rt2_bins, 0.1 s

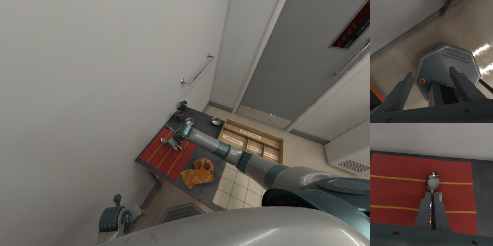R 584 1 846, 35 36 -86, 71 -71 0, 5. L 195 222 775, -1 -3 -100, 44 -90 2, 83. Base. Head -12 50. Camera 128 -16 1589, 62 -13 -77, -21 -98 0

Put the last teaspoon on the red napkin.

0 128 128 126 128 129 128 255 128 128 128 128 128 128 90 128 128 128 128 128
